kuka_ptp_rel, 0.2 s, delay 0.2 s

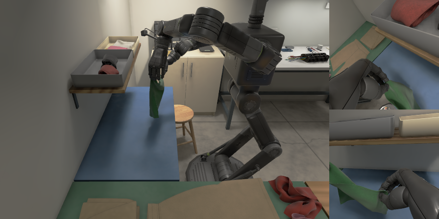R joints 59 47 -68 126 33 -60 103, 451 -48 1048, 12 65 -75, 99 -15 3, 0, tips 15 43 123, 21 55 125, 4 53 125, -13 50 122, -27 51 109. L joints 120 21 -114 98 95 -92 144, 476 106 1125, 6 -21 -98, -31 -93 18, 0, tips 15 -44 123, 21 -56 125, 4 -53 125, -13 -50 121, -28 -51 109. Torso joints 369. Base. Camera 430 1033 1538, -1 -84 -55, -100 1 0

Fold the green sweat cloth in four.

R: PTP_REL {A1 4.40, A2 -0.40, A3 -0.50, A4 -1.01, A5 5.20, A6 -3.56, A7 -5.47}
L: PTP_REL {A1 0.52, A2 1.47, A3 -1.85, A4 4.77, A5 -3.23, A6 2.52, A7 4.10}
